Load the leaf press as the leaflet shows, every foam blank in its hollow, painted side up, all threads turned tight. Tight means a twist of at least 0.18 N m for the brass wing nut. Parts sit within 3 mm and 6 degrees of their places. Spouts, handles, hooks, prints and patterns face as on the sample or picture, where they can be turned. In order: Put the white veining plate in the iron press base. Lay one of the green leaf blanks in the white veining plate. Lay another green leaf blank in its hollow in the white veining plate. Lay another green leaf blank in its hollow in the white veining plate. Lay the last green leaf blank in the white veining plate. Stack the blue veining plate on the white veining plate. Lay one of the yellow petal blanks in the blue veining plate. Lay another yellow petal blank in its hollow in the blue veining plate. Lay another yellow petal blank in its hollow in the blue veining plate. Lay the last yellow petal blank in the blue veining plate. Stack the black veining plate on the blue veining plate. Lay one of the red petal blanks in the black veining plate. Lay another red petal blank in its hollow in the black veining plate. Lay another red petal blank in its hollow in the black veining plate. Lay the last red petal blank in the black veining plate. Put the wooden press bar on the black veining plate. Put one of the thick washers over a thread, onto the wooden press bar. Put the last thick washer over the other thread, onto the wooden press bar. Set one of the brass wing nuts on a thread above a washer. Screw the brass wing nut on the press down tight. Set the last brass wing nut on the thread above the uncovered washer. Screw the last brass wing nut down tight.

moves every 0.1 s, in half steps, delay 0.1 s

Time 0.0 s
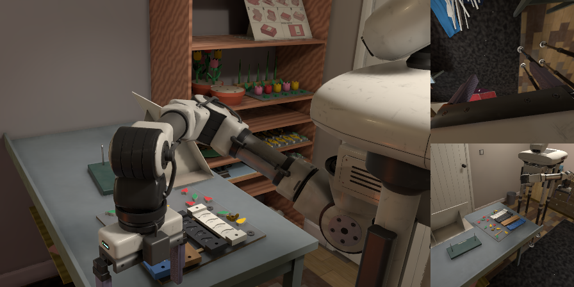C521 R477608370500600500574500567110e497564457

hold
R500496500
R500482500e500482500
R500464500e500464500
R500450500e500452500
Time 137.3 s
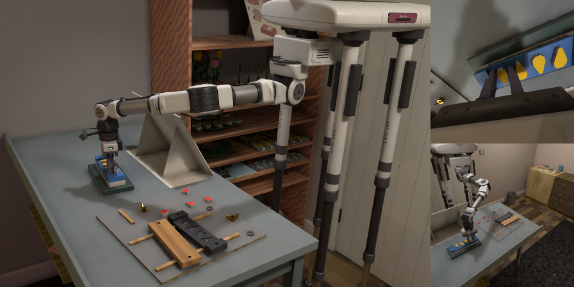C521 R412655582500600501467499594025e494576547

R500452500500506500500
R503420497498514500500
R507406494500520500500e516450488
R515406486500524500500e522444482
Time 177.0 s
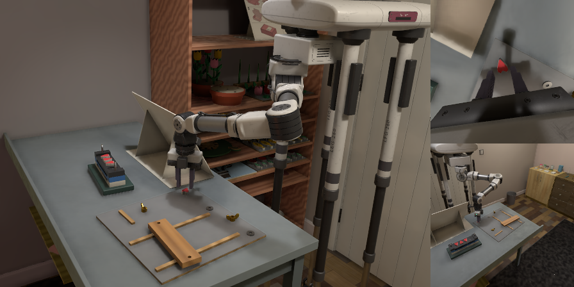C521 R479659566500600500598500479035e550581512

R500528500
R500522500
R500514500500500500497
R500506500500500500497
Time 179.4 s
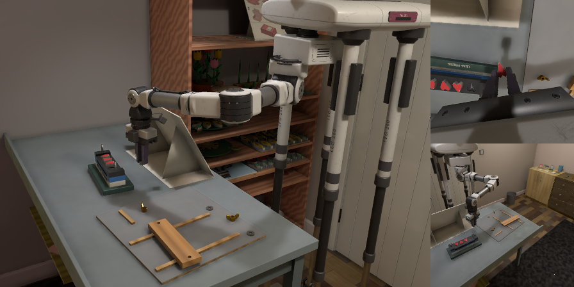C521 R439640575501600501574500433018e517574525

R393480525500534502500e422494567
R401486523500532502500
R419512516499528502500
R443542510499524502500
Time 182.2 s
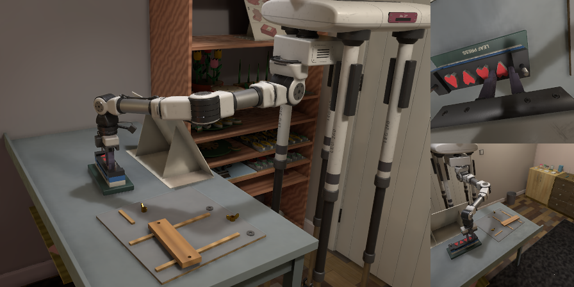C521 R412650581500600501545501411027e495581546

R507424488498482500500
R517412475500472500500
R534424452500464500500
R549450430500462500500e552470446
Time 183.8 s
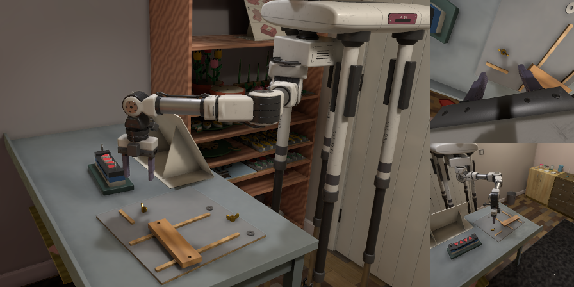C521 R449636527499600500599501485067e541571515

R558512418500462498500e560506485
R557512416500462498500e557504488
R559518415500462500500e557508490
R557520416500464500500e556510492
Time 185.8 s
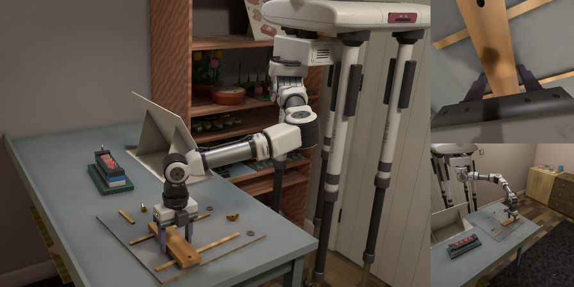C521 R478664485499600500585500553067e563585511

hold
R500500500500500500481
hold
hold
hold
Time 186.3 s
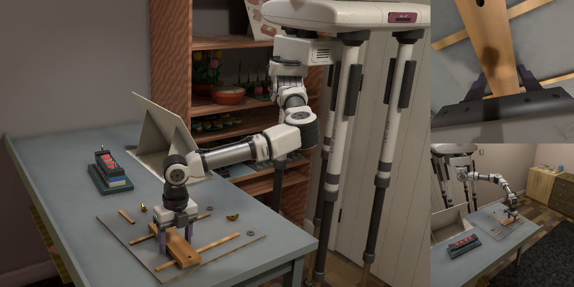C521 R478665484499600500585501553067e563586511

hold
hold
hold
hold
R498476500
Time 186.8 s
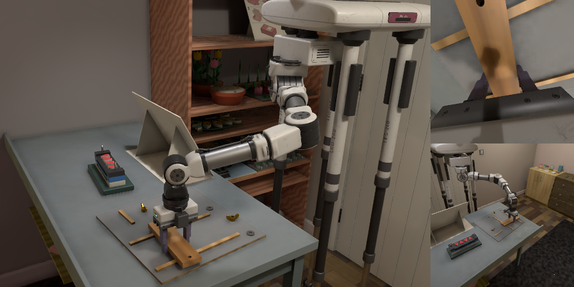C521 R478665484499600500585501553056e563586511

R495450505
R483424525
R471418548e487454497
R453428569e473456500
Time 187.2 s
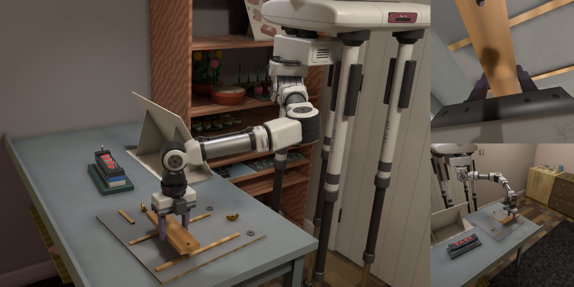C521 R476654488499600500585501553056e563582511

R446444581502502500500e459470502
R440460591e451482504
R439472594500502500500e450486506
R437480596500502500500e438490509
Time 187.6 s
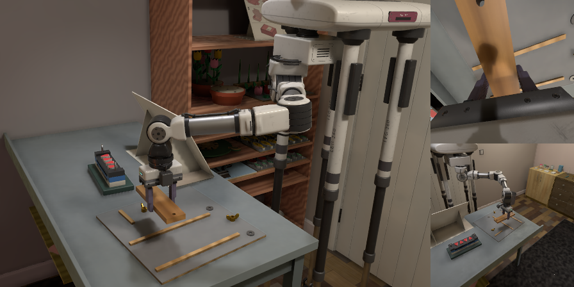C521 R465643505500600500585500552056e557575511

R437482596e435494512
R435482596500502500500e432494515
R438484598500504500500e433490519
R438486598e428488524
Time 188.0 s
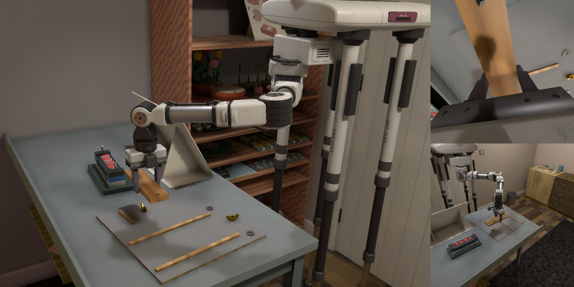C521 R450639527500600500586500550056e540572515

R437488596e426496527
R435482595500502502500e421494532
R435484596e424496535
R437488596500502500500e422500542
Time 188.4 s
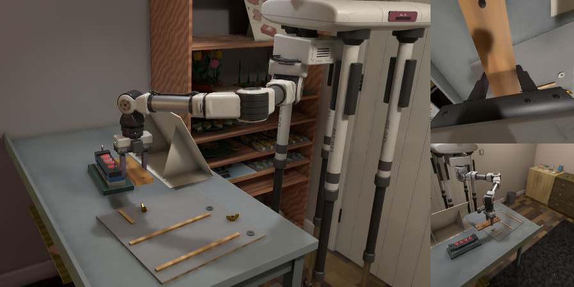C521 R438637547500600500587500549056e525572521

R435484596500502500500e419494549
R437486596e424498552
R438486598500502502500e424496558
R438490598e425496564
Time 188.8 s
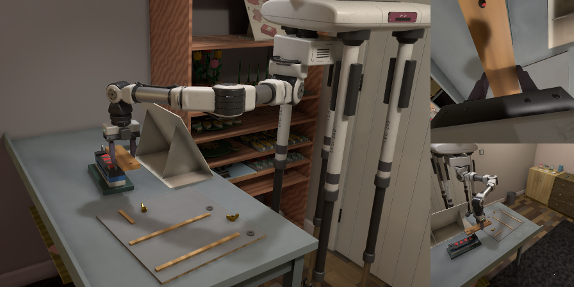C521 R426634565500600500588500548056e512571529

R435494596500502500500e425500572
R438502592500502500500e433508572
R443510586e440510573
R460522562500502502500
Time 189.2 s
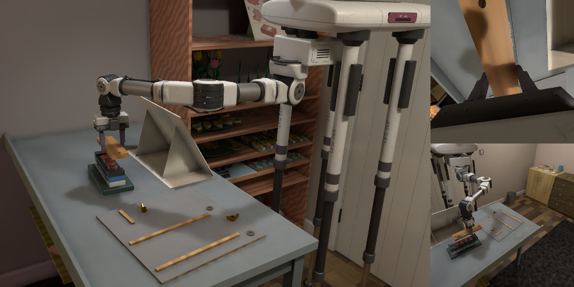C521 R414634584500600500588500547056e497571543

R476530537
R491524513
R497508505
hold
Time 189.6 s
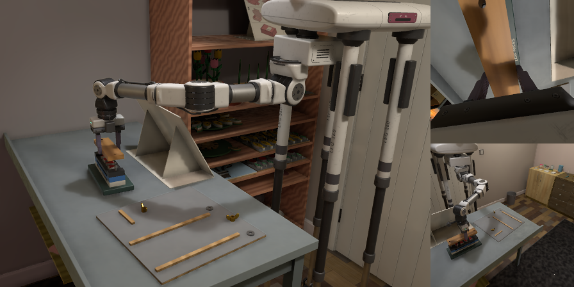C521 R409639591500600500589500546056e491574551

hold
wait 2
R500500500502500501500
R500500500507500502500
R500504500507500504500
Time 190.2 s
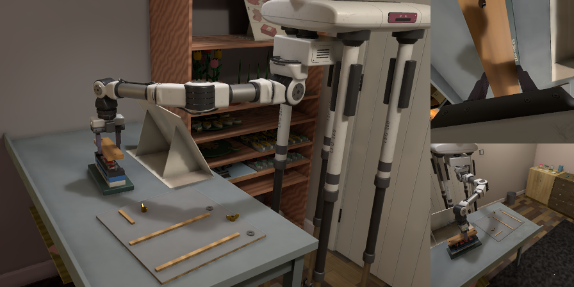C521 R409638591499600501589500546056e491575551

R500508500505500503500
R500512500
R500512500
R500512500
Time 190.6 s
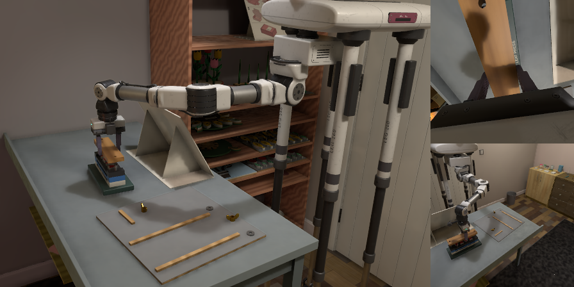C521 R409640591497600504589500546056e492576549

R500510500
hold
hold
hold
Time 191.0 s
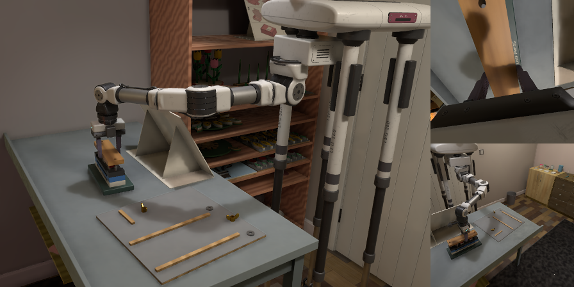C521 R409642591498600504589500546056e492577549

R500514500
R500530500
R500534500e499512502
R500526500e497506503
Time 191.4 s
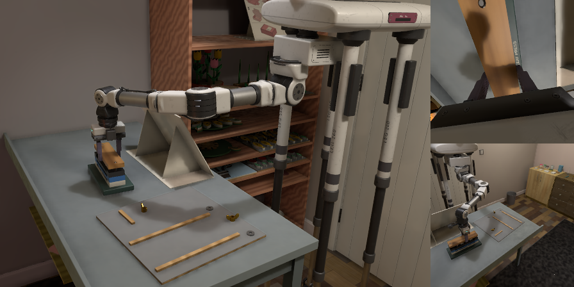C521 R409647591498600504589500547056e492580550

R500514500
hold
hold
R500500500500500500510
R500500500500500500507
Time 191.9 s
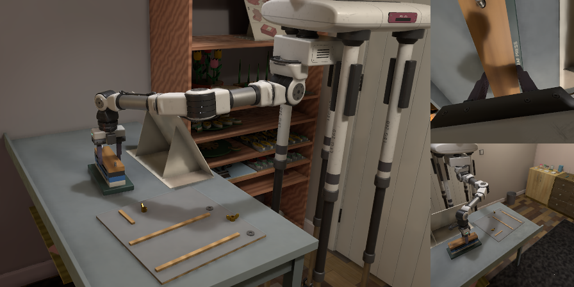C521 R409649591498600504589500547056e492580550

hold
hold
hold
hold
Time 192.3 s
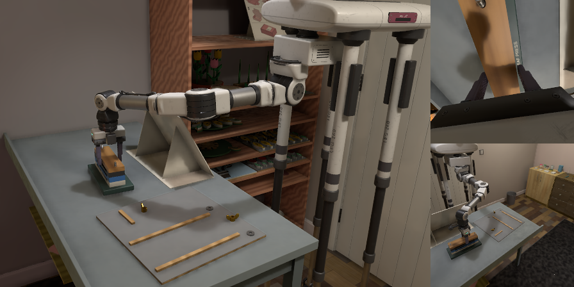C521 R409649591498600504589500547063e492580550

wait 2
R500478500
R505454495
R521436478
R543436458e537460452
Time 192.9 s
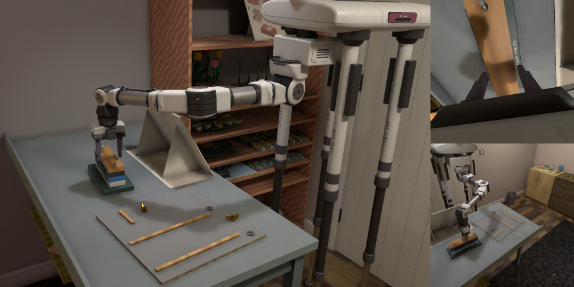C521 R411641590498600504589500546063e493577547

R564450441
R580472433500500498500
R588492431e580488424
R588502433500500498471
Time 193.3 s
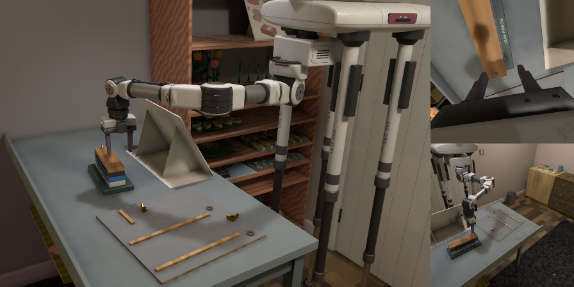C521 R423634579498600504589500547063e503572537

R591510434
R592514438498500499500e589500443
R594516439e594496448
R595516443e596500454
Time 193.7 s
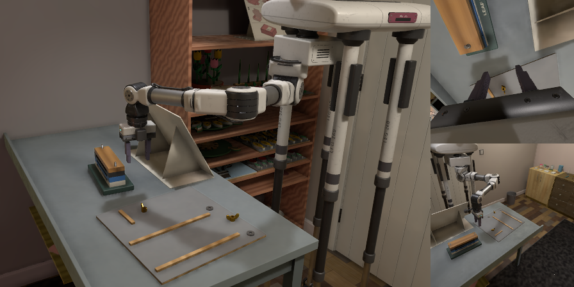C521 R444636564498600502588501547041e526571520

R598516447500500498500e599504459
R599516451e599500467
R599518453499500496500
R600516454
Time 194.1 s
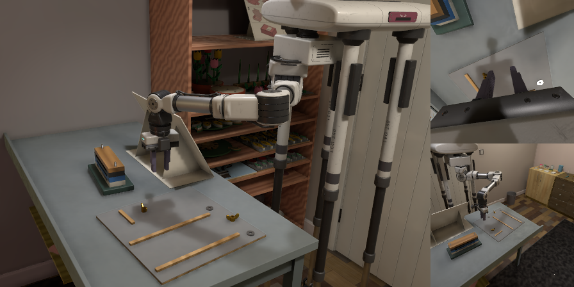C521 R462639554498600502588501547034e542571514

R601520460
R602526462e607500492
R601532467498500499500
R598540470
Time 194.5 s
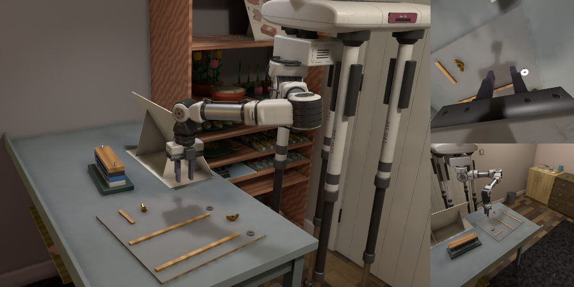C521 R485645545499600501588501547034e569572511

R589552476
R574562482
R547560488
R523548494
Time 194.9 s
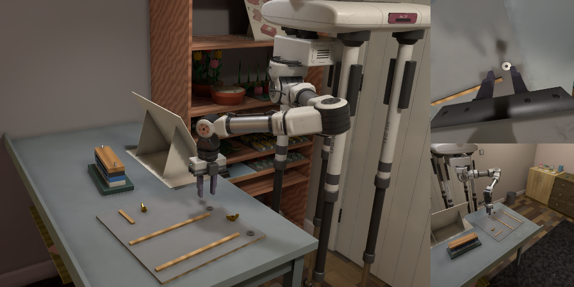C521 R500656541499600500589501547034e585577513

R508528498
hold
hold
hold
R498514500
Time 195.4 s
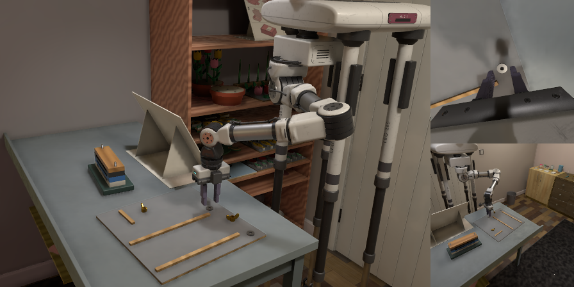C521 R501660541499600500588500547034e585579513

R498526500e489504499
R500528500e492510500
R500522500e496512501
R500514500e500510500
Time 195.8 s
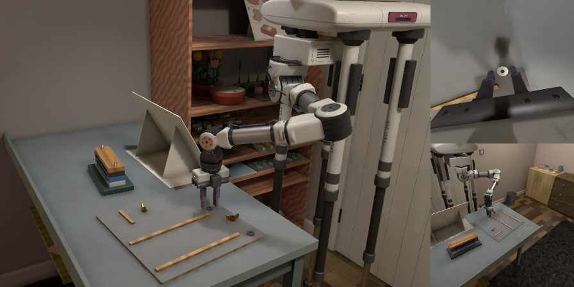C521 R501664541500600500588500547034e584580513

hold
hold
R500500500500500500481
hold
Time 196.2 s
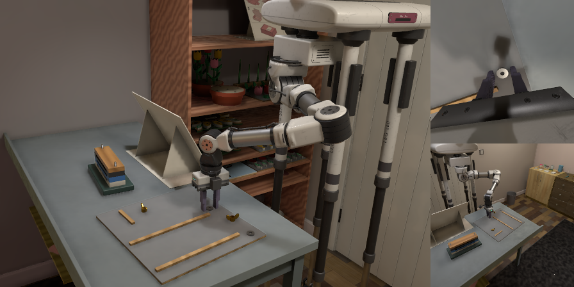C521 R501665541499600500588500547034e584581513

hold
hold
hold
hold
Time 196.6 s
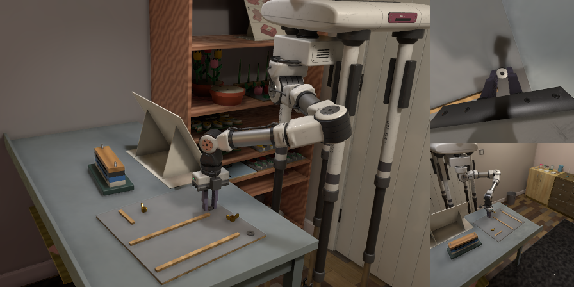C521 R501665541499600500588500547022e584581513

hold
hold
R498476499500500500504
R492450500
R469428508
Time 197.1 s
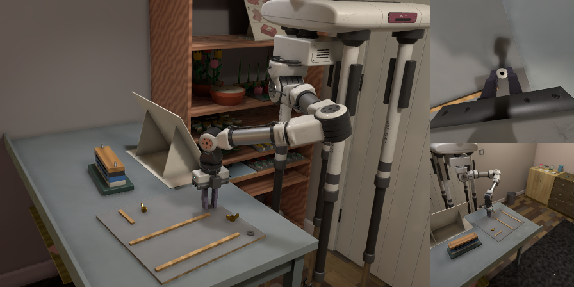C521 R500661541499600500588500547022e584579513

R440424517
R414434526e409472490
R399450533e387480495
R392464539e380488499
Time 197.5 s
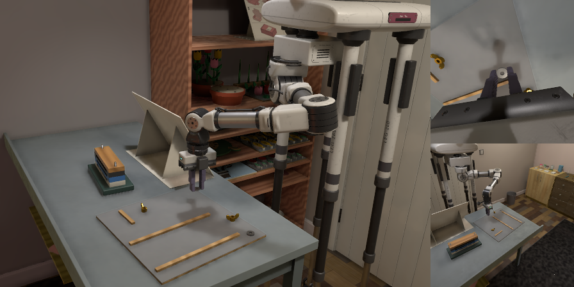C521 R485647545500600500588500547022e568573511

R393474541
R393480543
R395488549
R394486553e383496533
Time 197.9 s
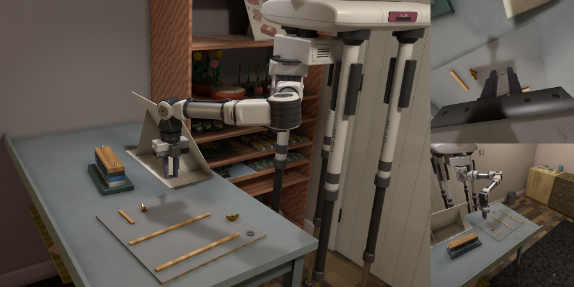C521 R466643553500600501588500547022e549573512

R397486557
R400486562
R401486566
R403488567e398498561
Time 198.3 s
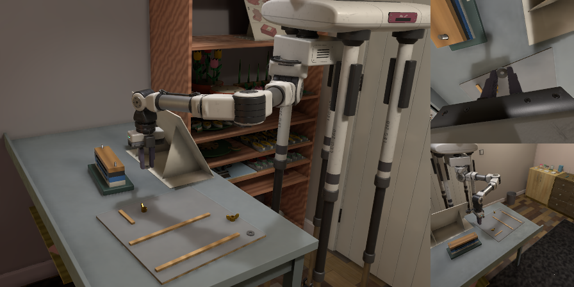C521 R445640566500600501588499547022e526574520

R406488571e407492564
R409486574e409494572
R412486578e414500577
R415486581e418498584
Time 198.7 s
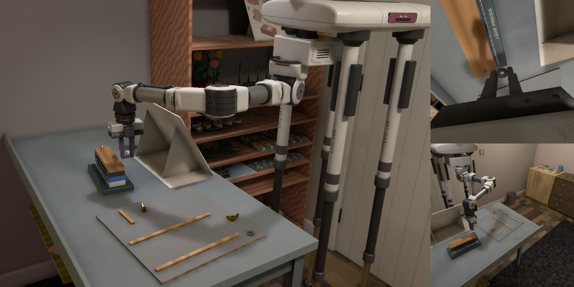C521 R426637581500600501588499547022e506573533

R418488584e422498592
R420490586e429504596
R423492589e435506603
R430498590e441504610
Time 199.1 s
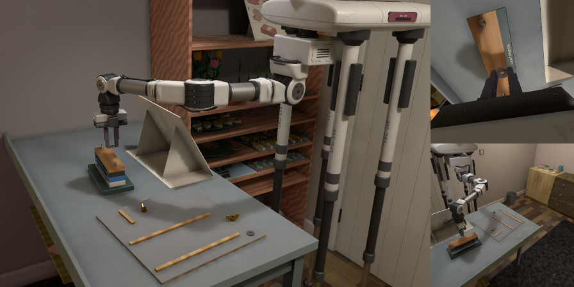C521 R407635601500600501588499547022e487573558

R434502584
R450512564
R469522541
R486518518
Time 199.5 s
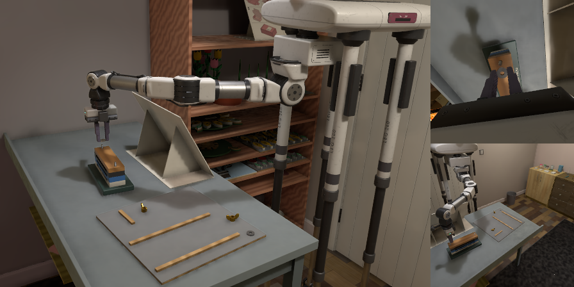C521 R397637614500600501588499547022e480575574

R495508505
hold
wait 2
R500502498
R502506500
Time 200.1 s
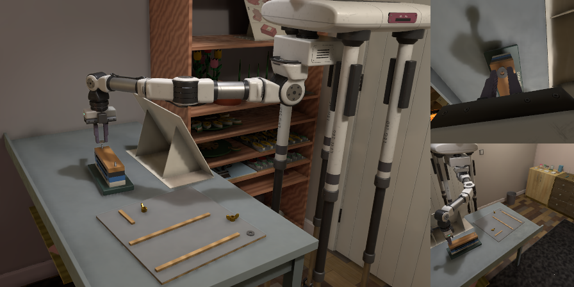C521 R396638615500600501588500547022e479576578

R502510500
R500512500
R500512500
R500512502
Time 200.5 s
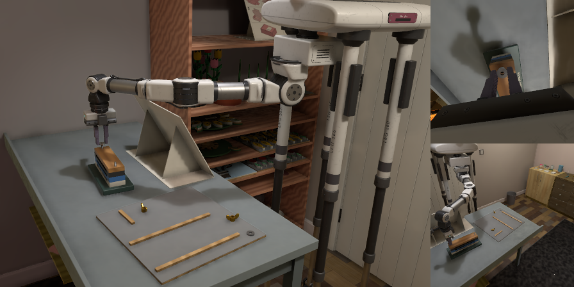C521 R396640615500600501588500547022e479577577

R500512500
R500512500
R500512500
R500512500
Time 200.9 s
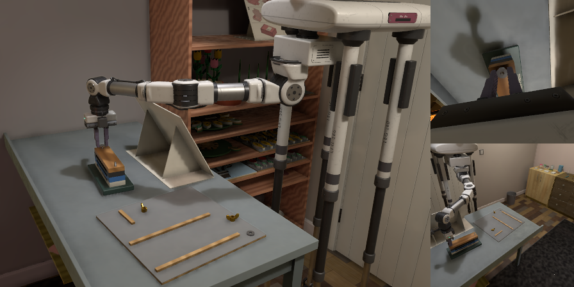C521 R396643615500600501588500547022e479579577

hold
hold
R500500500
hold
R500500500500500500510
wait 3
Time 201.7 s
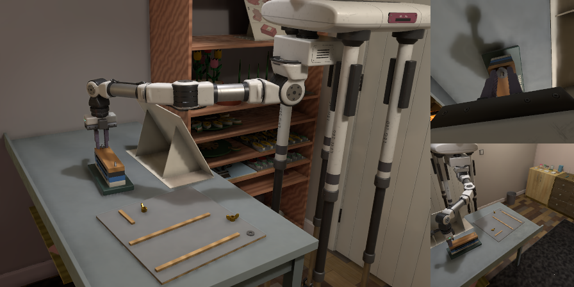C521 R396644615500600501588500547022e479580577

hold
hold
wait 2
R501480498
R506462492
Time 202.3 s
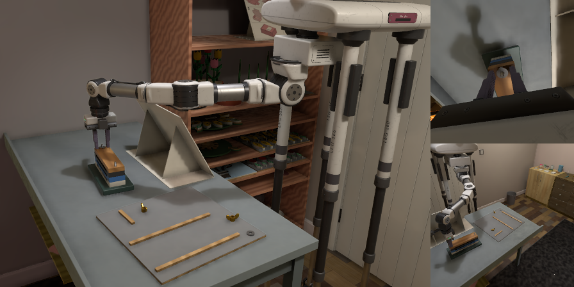C521 R396644615500600501588500547032e479580577

R528460470
R553476448e535472409
R572488426
R582496422
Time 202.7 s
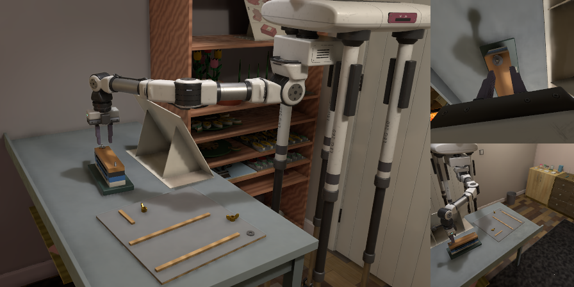C521 R402637610499600501588500547032e482576567

R585502421
R587506421500500498500e572492400
R587508419e574490409
R587508421500500498503e578492417
